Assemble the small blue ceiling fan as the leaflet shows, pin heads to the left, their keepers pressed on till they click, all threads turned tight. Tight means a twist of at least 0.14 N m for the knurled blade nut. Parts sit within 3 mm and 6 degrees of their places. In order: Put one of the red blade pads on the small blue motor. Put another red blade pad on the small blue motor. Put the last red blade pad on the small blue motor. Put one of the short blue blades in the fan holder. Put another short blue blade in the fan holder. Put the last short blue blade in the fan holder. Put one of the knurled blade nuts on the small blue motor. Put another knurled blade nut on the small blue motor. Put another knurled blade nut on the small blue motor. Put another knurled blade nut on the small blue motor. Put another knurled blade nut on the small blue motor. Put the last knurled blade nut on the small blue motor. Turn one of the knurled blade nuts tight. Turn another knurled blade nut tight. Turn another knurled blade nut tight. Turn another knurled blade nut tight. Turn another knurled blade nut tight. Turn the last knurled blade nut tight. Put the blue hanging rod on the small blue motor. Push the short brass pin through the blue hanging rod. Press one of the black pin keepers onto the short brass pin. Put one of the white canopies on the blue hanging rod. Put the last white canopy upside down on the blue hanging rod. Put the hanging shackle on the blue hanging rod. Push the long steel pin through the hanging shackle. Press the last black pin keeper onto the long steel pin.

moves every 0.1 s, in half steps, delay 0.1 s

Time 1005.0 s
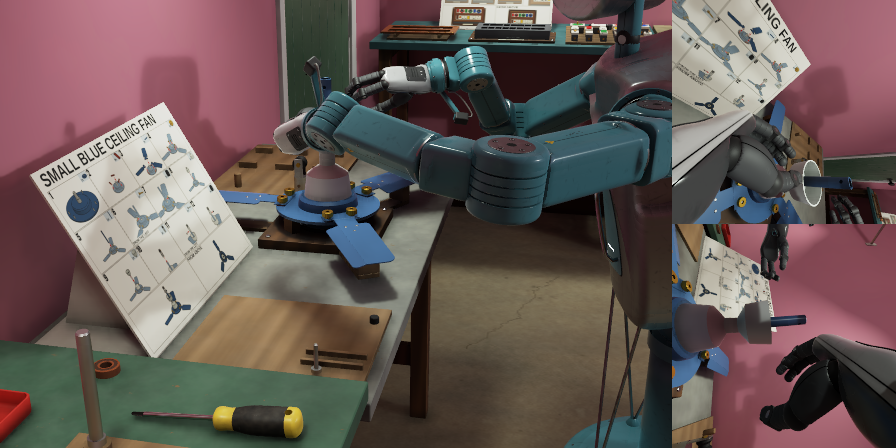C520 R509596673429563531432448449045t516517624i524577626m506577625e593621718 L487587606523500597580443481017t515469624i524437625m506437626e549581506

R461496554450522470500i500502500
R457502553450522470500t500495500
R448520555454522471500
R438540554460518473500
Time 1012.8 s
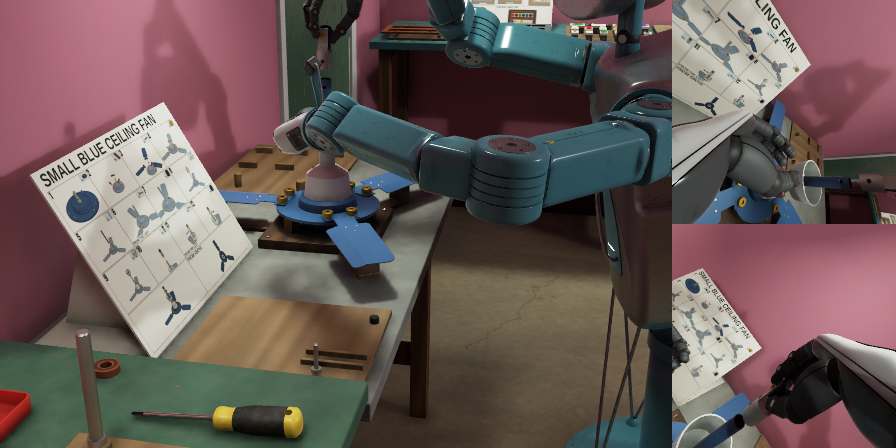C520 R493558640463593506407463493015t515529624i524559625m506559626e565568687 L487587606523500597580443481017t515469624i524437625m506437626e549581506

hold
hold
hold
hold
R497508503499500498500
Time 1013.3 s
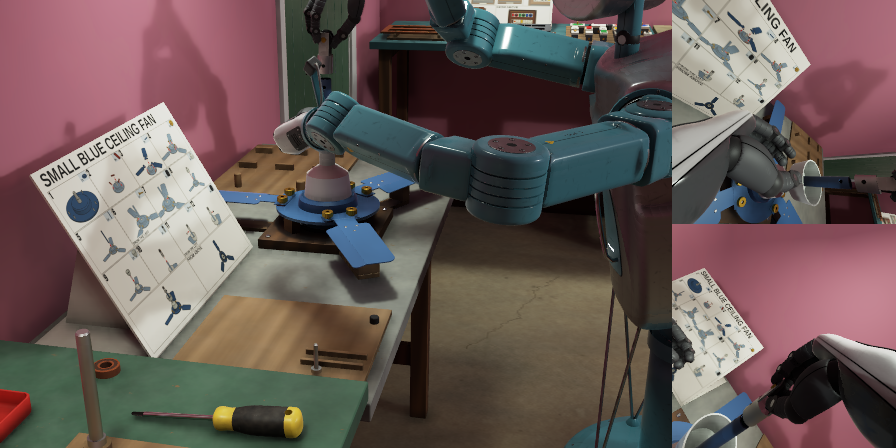C520 R493559640463593506407463493015t515529624i524559625m506559626e565568687 L487587606523500597580443481017t515469624i524437625m506437626e549581506

R497514503497500495500
R499516504
R499514502
R499512502
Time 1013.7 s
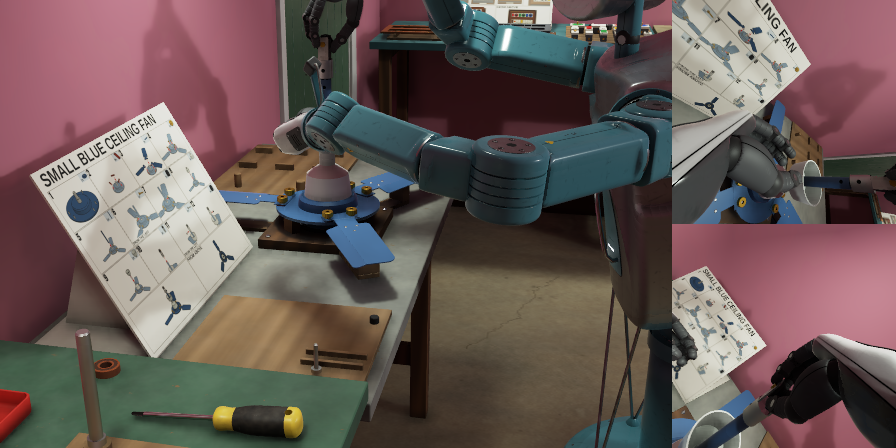C520 R493561640465594505406465493015t515529624i524559625m506559626e565570687 L487587606523500597580443481017t515469624i524437625m506437626e549581506

R500514500
R500518500
R500522500
R500524500
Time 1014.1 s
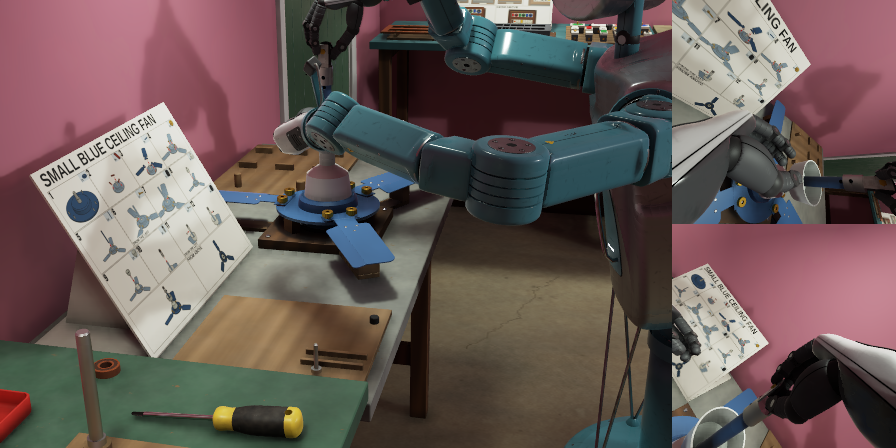C520 R493565640465594505406465493015t515529624i524559625m506559626e564573689 L487587606523500597580443481017t515469624i524437625m506437626e549581506

R500520500
R500512500
hold
hold
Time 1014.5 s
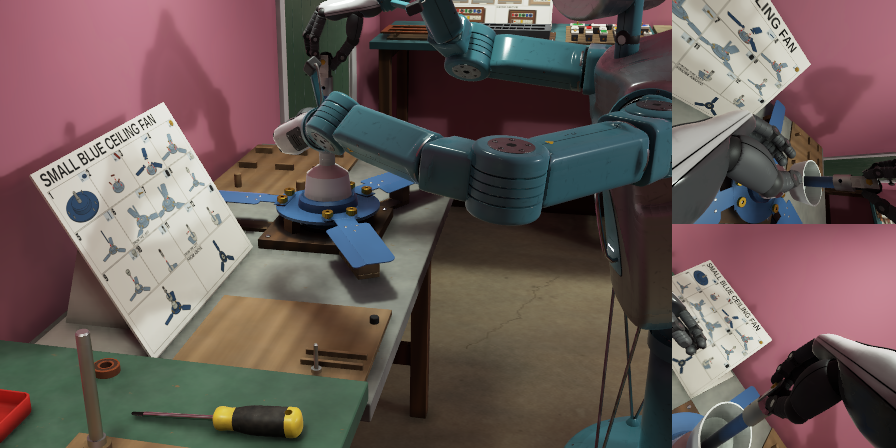C520 R493568640465593505407465493015t515529624i524559625m506559626e564575689 L487587606523500597580443481017t515469624i524437625m506437626e549581506

R500502500t500507498i499498499m500496498
Rt501500500i500499500m500499500
Rt500499500i500501500m500501500
Rt500498500i500502500m500502500
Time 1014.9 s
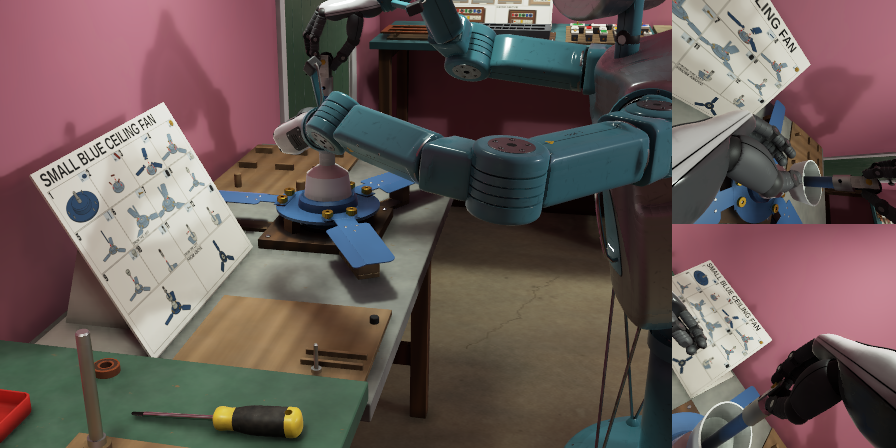C520 R493568640465594505406465493018t516527624i524560625m506560626e564575689 L487587606523500597580443481017t515469624i524437625m506437626e549581506

Rt500498500i500502500m500502500
Rt500497500i500503500m500503500
Rt500493500i500510500m500512499
Rt500490500i500513500m500514499
Rt500493500m500510499
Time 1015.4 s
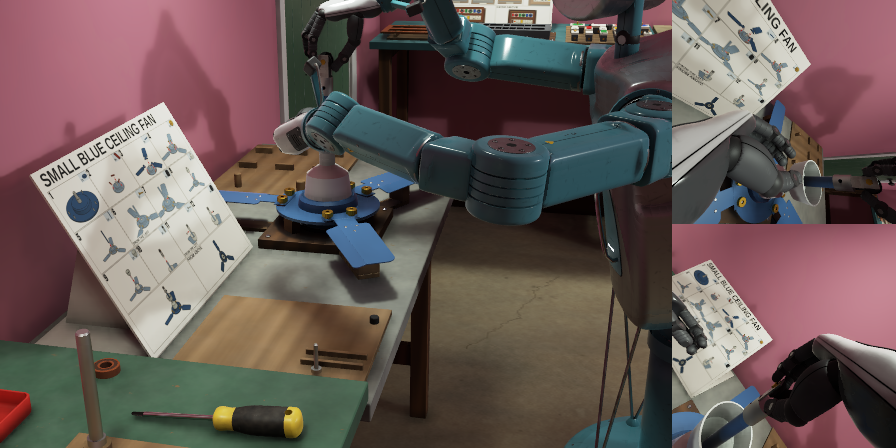C520 R493569640465594505406465493031t515522624i524567625m506569626e564575689 L487587606523500597580443481017t515469624i524437625m506437626e549581506

Rt500498500m500504500
Ri500502500
hold
R500490500 L501490498
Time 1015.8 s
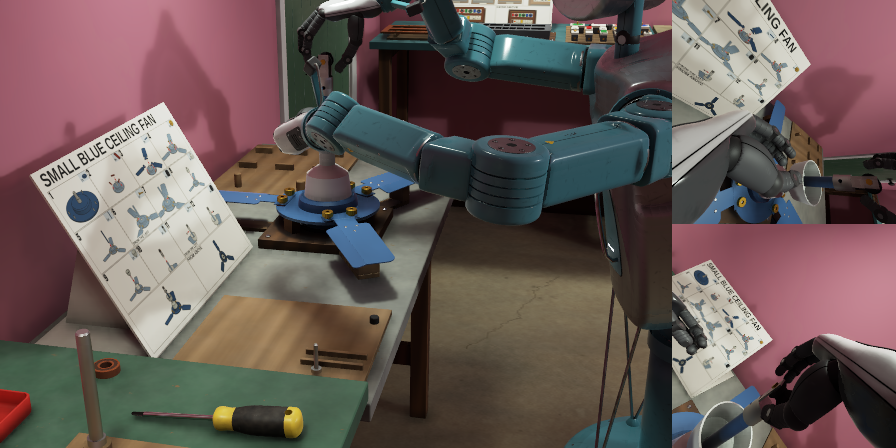C520 R493568640465594505406465493042t515518624i524575625m506576625e564575689 L487586606523500597580443481017t515469624i524437625m506437626e549581506

R500474500 L501472498
R500454500 L501472482499506498500
R500442500 L504492453498512491500
R501444498 L507516425497518487500e516508479
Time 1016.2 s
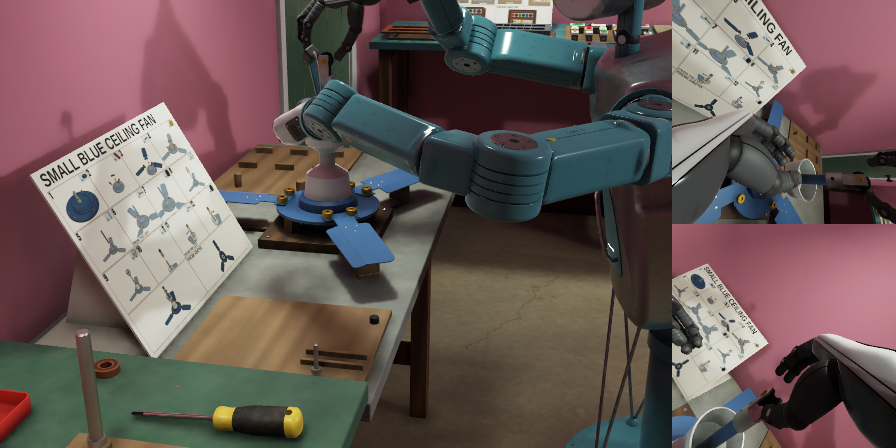C520 R493560641465594505406465493042t515518624i524575625m506576625e565569687 L487583602527500596577440478017t515469624i524437625m506437626e550580505

R501456498 L511526412495522486500
R500472500 L512530410495524488500
L510532416495522488500
L508526432495518488500
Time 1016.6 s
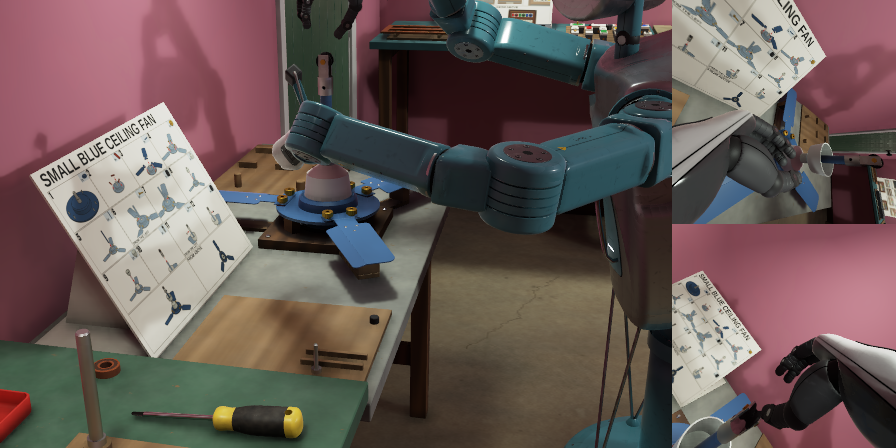C520 R493553640465594505406465493042t515518624i524575625m506576625e565564684 L491589583542500591567433469017t515469624i524437625m506437626e553583501

L507518452496514493500
L503512472497508495500
hold
hold
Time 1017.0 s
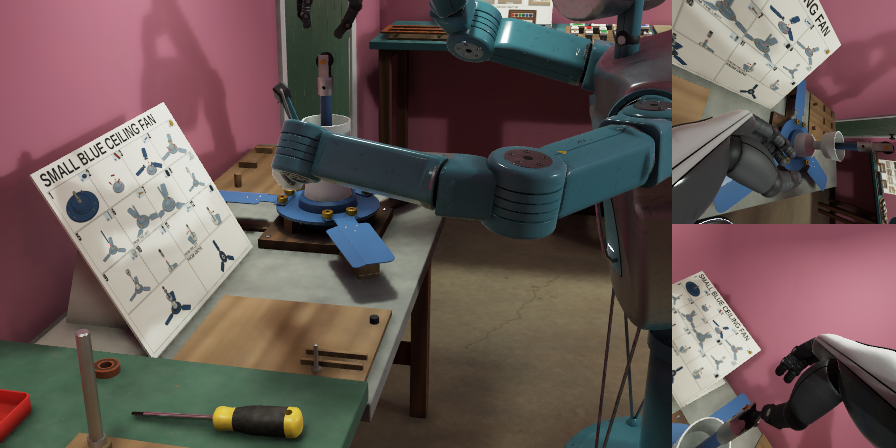C520 R493554640465594505406465493042t515518624i524575625m506576625e565564684 L492592576548500588562429466017t515469624i524437625m506437626e553583501

hold
L500500500
B500500501
B500502507
B501506519
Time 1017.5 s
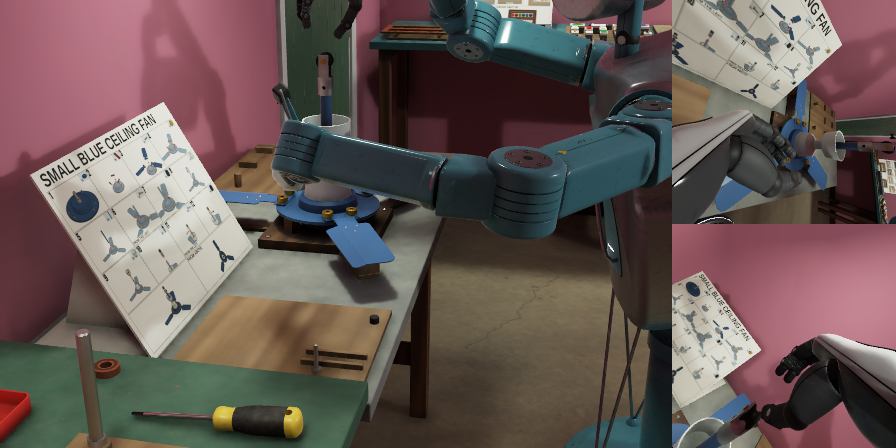C520 R493554639465594504407465492042t515518624i524575625m506576625e564564683 L492592574547500588562429467017t515469624i524437625m506437626e554583500

B502510534
R499500496 B502514547
B502517557
B502519564
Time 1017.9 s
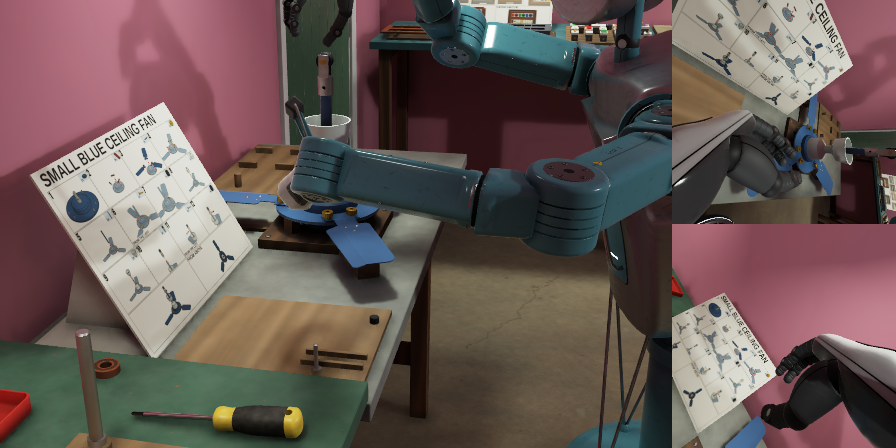C520 R487554611465594500408465480042t515518624i524575625m506576625e552564664 L495592547535500594566429475017t515469624i524437625m506437626e567583482

B502521569
B502522572
B502521572
B501520568
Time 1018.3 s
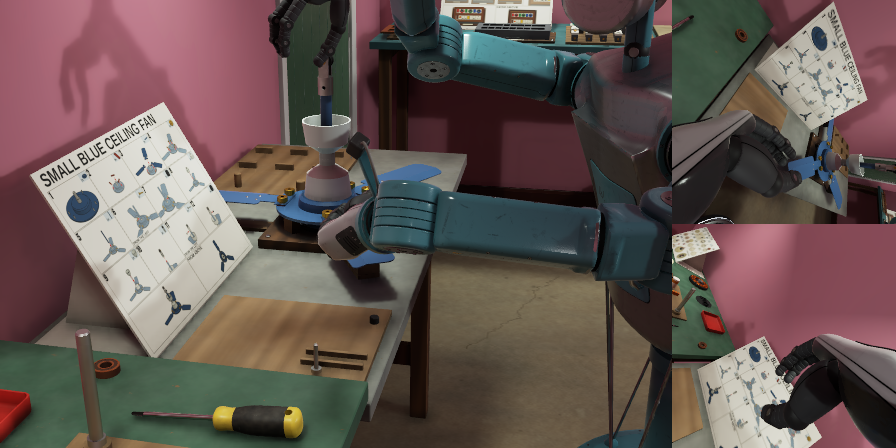C520 R487554563466594492415466460042t515518624i524575625m506576625e539564631 L509592503513500599570429491017t515469624i524437625m506437626e593583455

B501519562
B502516554
B502512543
B501509530
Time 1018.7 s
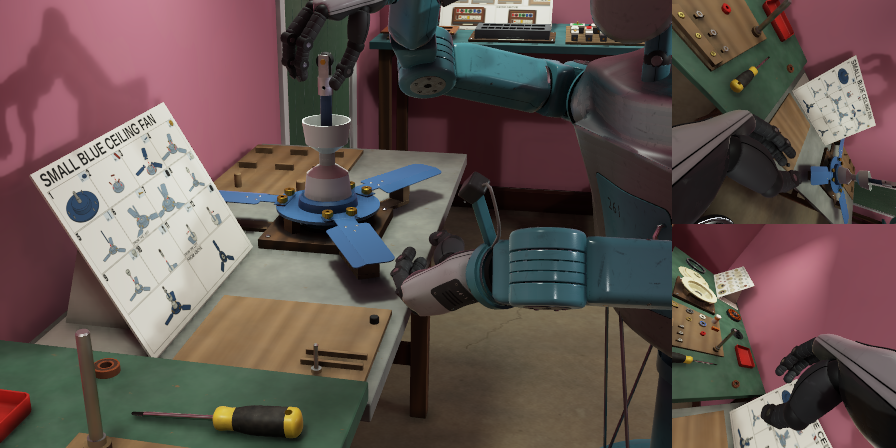C520 R494554528467594487423466446042t515518624i524575625m506576625e534564603 L526592472496500600571429502017t515469624i524437625m506437626e617583440

B500505517
hold
hold
hold
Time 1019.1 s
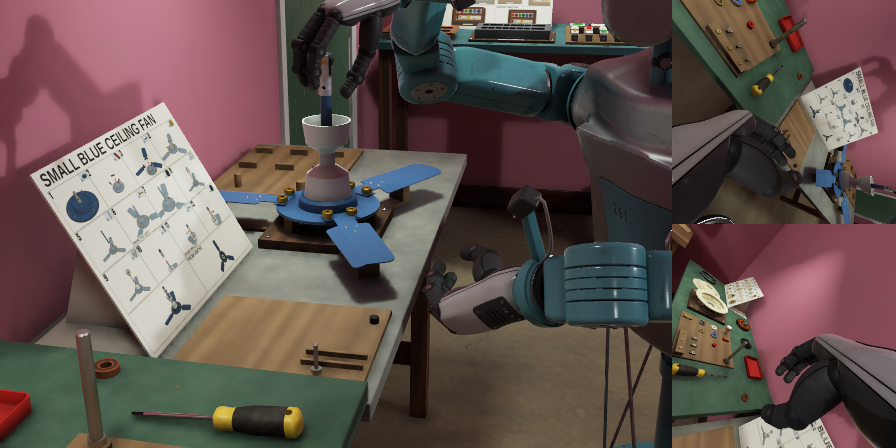C520 R496554523468594485425465444042t515518624i524575625m506576625e533564598 L529592467493500600570429505017t515469624i524437625m506437626e621583437

hold
hold
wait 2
Rt500497501i499504501m500497498
Rt500489502i497514502m499483489
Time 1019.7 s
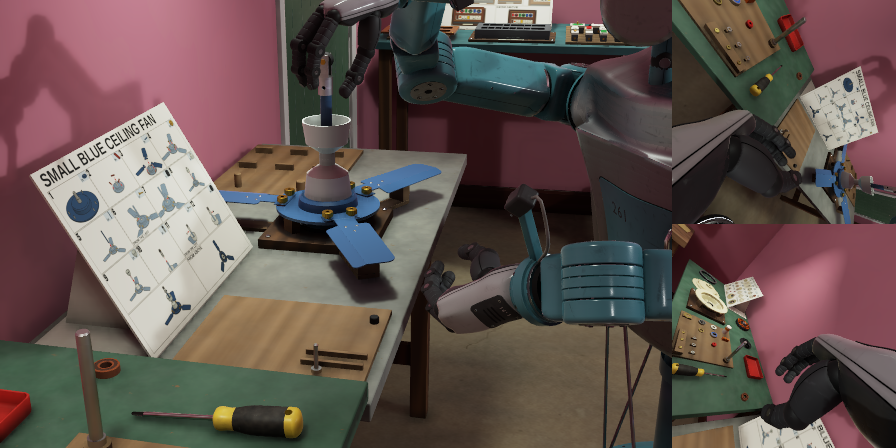C520 R496554523468594485425465444043t515518624i524576626m506575625e533564598 L529592467493500600570429504017t515469624i524437625m506437626e621583437

Rt499479501i494520501m499472472
Rt500476498i495523497m500476462
Rt500481497i494516496m501487464
hold
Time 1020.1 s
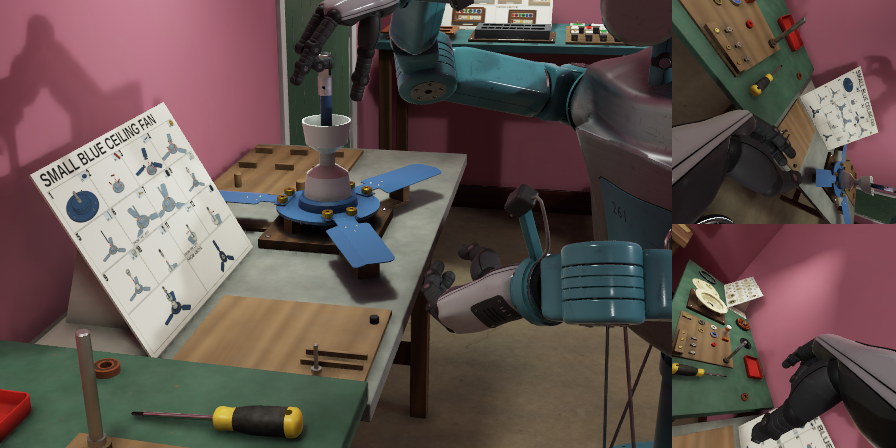C520 R496554522468594485425465444066t515492624i517602625m506545584e533564598 L529592467493500600570429504017t515469624i524437625m506437626e621583437

hold
Rm500499497
Ri500501500
hold
Rm500500499
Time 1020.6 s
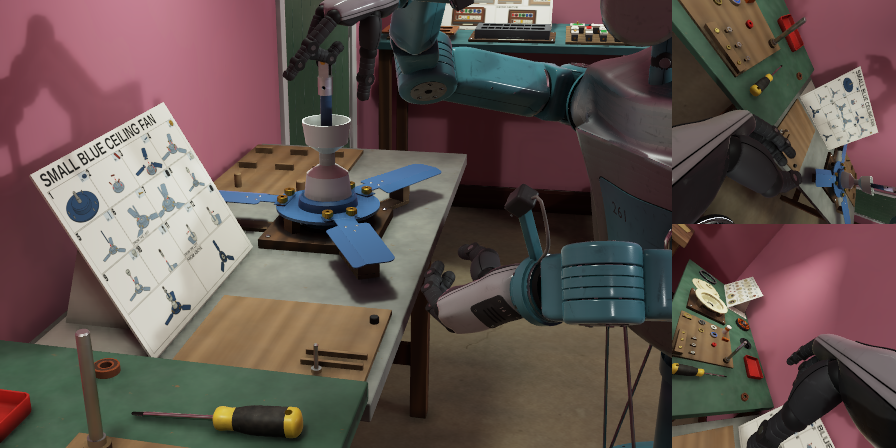C520 R496553523468594485425465444072t515488623i515606623m506543575e533564598 L529592467493500600570429504017t515469624i524437625m506437626e621583437

R500498500t500507502i500497501
R500484500t500512502i500492502
R501472498t500515500i500489501
R497500495501500496500t500511497i500487499
R494542490504498493500t500509492i500488493
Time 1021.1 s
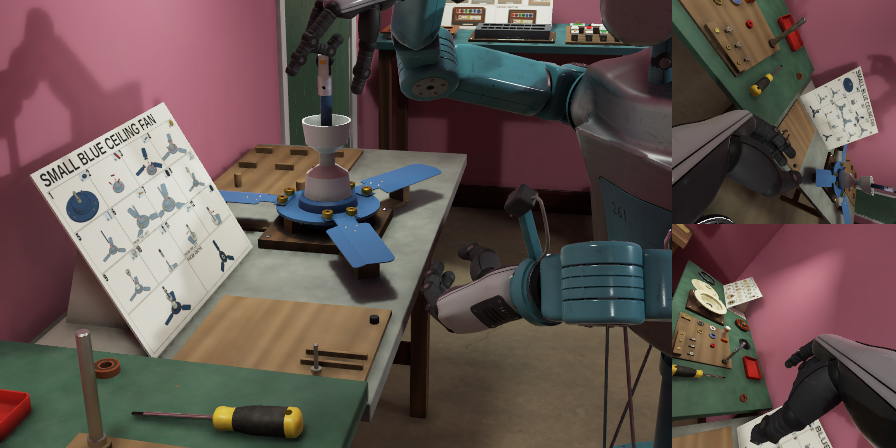C520 R496550522468594485425466444052t515502624i515595625m506543574e534562597 L529592467493500600570429504017t515469624i524437625m506437626e621583437

R489578487505498491500t500510486i500487485
R490594483505498489500t501510486i501489485
R490602483505498489500t501510490i501490490
R492602483505498489500t501512495i501490496
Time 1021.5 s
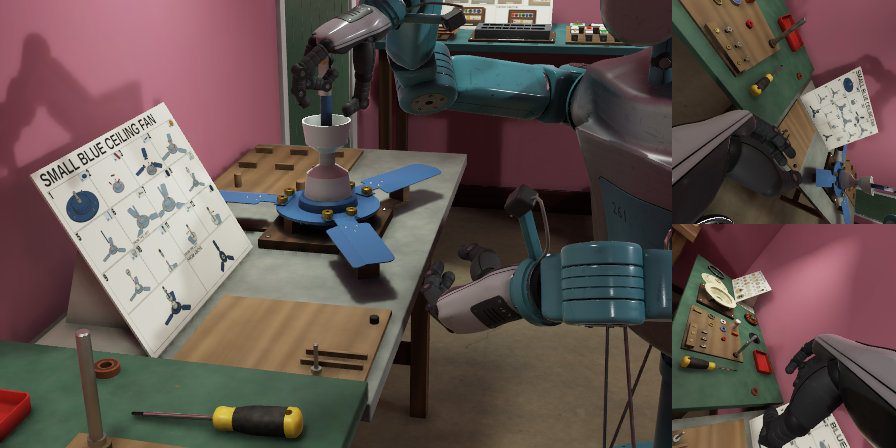C520 R494567519475596488423473442031t516515610i516578610m506543574e532573596 L529592467493500600570429505017t515469624i524437625m506437626e621583437

R490602485505498489500t501512498i501490499
R490602483505498489500t500503499i500500499e498548499
R490604483505498489500t500500499i500499499m500500499e501546498
R491602485506500487500t500497500i500495500m501500500e503546495
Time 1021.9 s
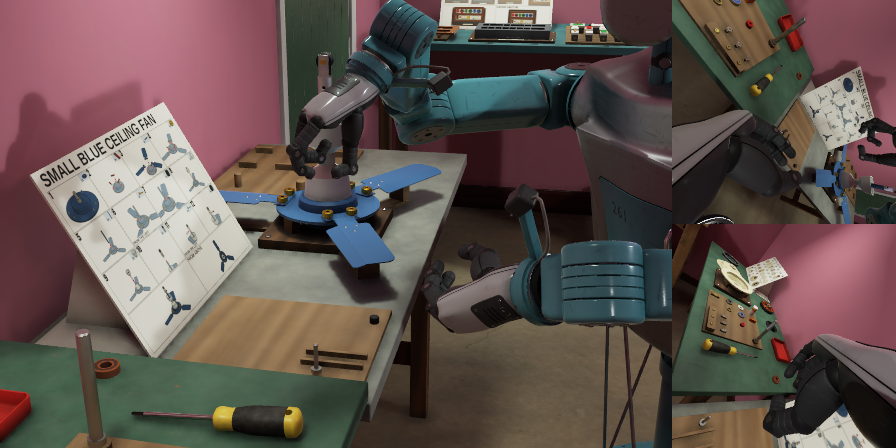C520 R493589516483598492422482440017t517525606i517570607m506543574e532584596 L529592467493500600570429505017t515469624i524437625m506437626e621583437

R492602483506498487500t501502500i501496501m500500501e506546491
R490602483505498489500t501504500i501496500m500500501e507544489
R490602483505498489500i500498500e509542488
R490602483505498489500t500503500e509532488
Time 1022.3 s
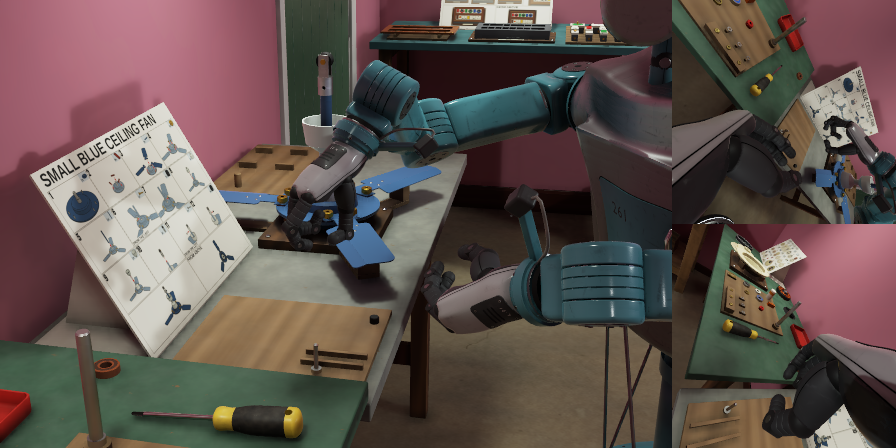C520 R491611513492600496421492439013t517527606i518565608m506543575e533594594 L529592467493500600570429505017t515469624i524437625m506437626e621583437

R492594483505498491500t500500499i500498500m500500499e506514491
R493584488504498493500t500502499i501495499m500500497e506504493
R496564493502500494500t500500501i500499500m500501500e502500494
R497544495501500496500t500501501i499502501m500500501e501498498
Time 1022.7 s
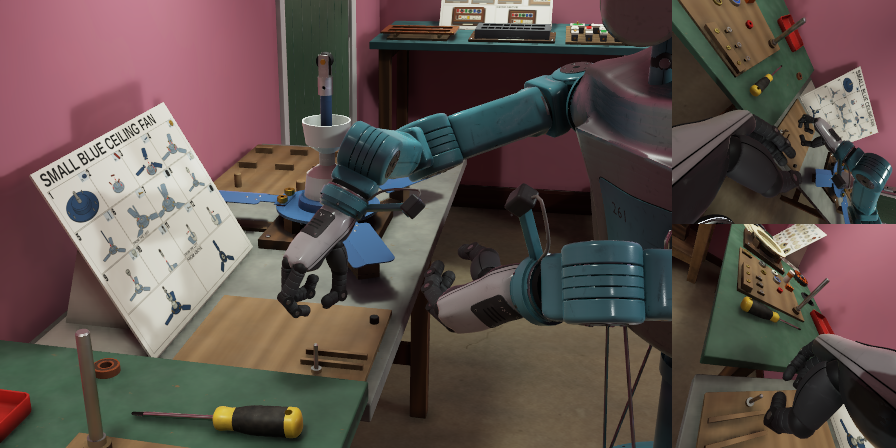C520 R490631510499600500422499437009t517529606i518562607m506543573e535595592 L529591467493500600570429505017t515469624i524437625m506437626e621583437

R499522498i499503501e498498501
Re499500502
R500500500
hold
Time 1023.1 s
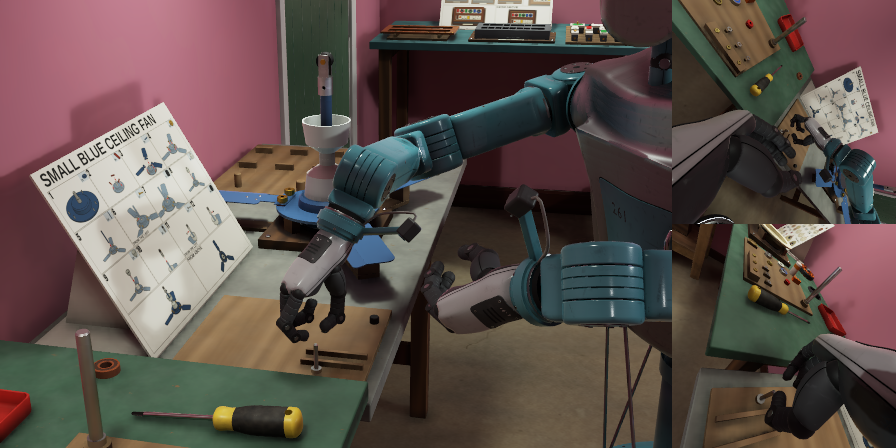C520 R489635509500600500422500437010t517529607i517565608m506543574e535595592 L529592467493500600570429505017t515469624i524437625m506437626e621583437

R500502500
R500514500
R499528502
R499534502
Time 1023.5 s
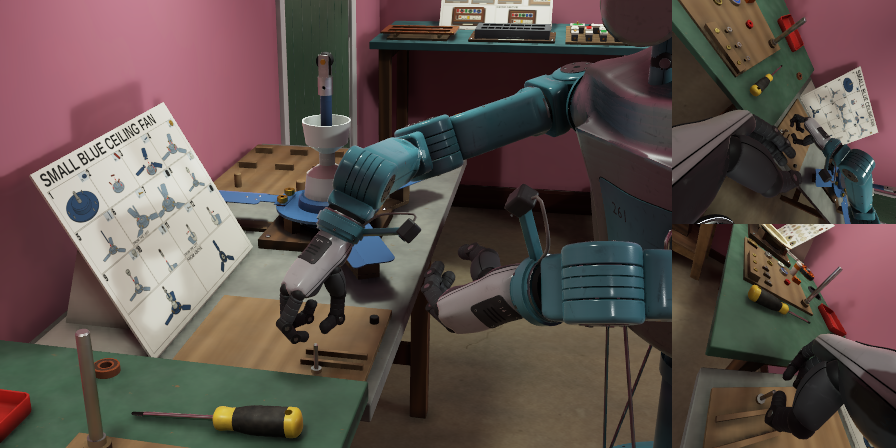C520 R490637509500600500422500437010t517529607i517565608m506543574e535597592 L529592467493500600570429505017t515469624i524437625m506437626e621583437

R500530500
R500518500
hold
hold
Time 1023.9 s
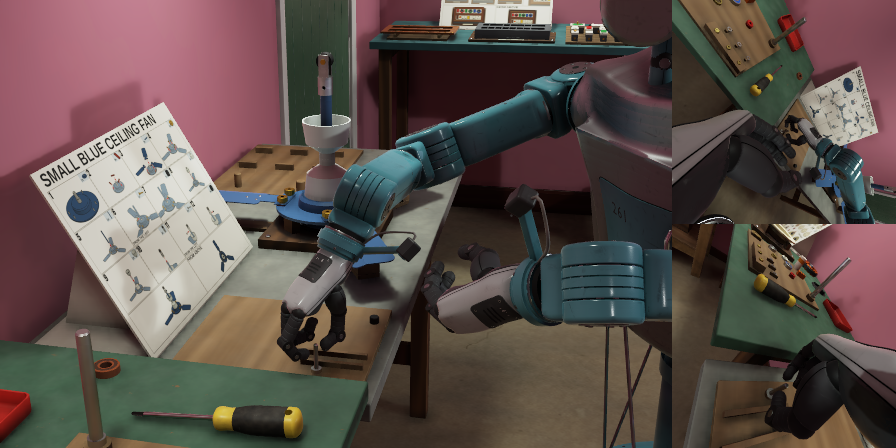C520 R489642509500600500422500437010t517529607i517565608m506543574e535599592 L529592467493500600570429504017t515469624i524437625m506437626e621583437

hold
Rt500505500i501494500
hold
Ri501494500
Ri500494500
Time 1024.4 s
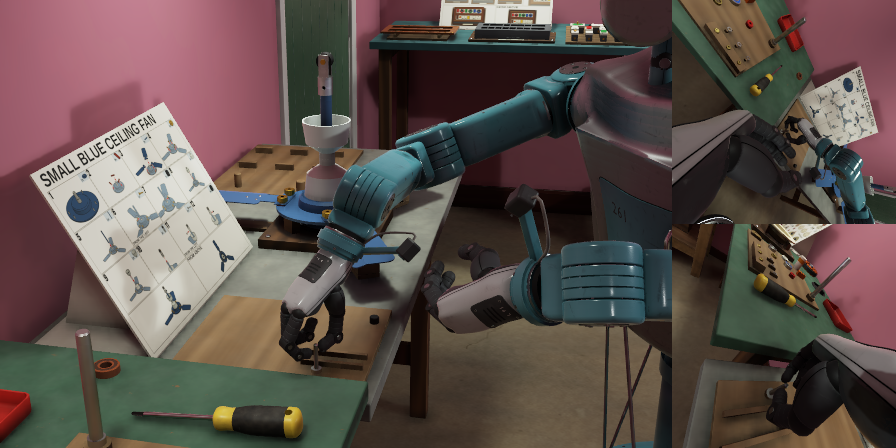C520 R489642509500600500422500437002t517534607i518558608m506543574e535599592 L529592467493500600570429504017t515469624i524437625m506437626e621583437

Rt500501500i500494500
Rt500502500i501494500
Rt500503500i501495499
Rt500499499i500498499
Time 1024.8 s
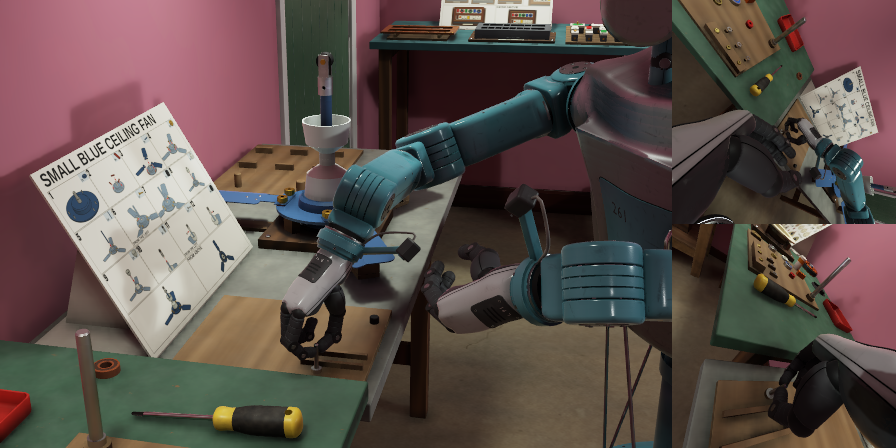C520 R489642509500600500422500437000t517535607i519553609m506543574e535599592 L529592467493500600570429504017t515469624i524437625m506437626e621583437

Rt501501498i501497498m500500499
Rt501503497i501496497m500500497
hold
R500496500t500505499i500496498m500500497
